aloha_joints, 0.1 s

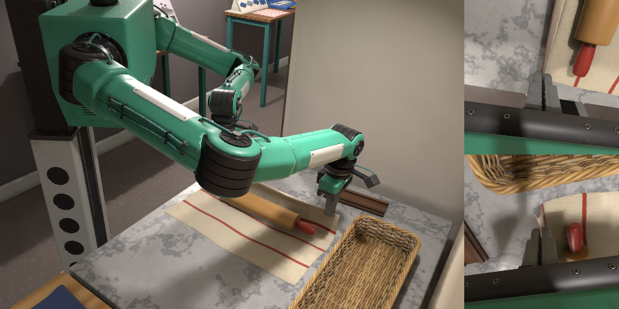R joints 79 39 -94 83 -97 77 -99, 658 -243 68, 0 1 -100, -58 -82 -1, 3. L joints 63 15 -89 118 63 -97 66, 373 -32 68, 2 1 -100, -58 -82 -2, 2. Torso joints 663. Camera 400 -1082 726, 0 86 -51, 100 2 3
[1.099, 0.255, -1.561, 2.052, 1.091, -1.694, 1.151, 0.02, 1.373, 0.685, -1.642, 1.457, -1.696, 1.350, -1.736, 0.02, 0.663]

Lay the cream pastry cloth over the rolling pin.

[1.100, 0.175, -1.552, 2.047, 1.107, -1.736, 1.214, 0.04, 1.387, 0.766, -1.637, 1.534, -1.691, 1.367, -1.740, 0.05, 0.663]
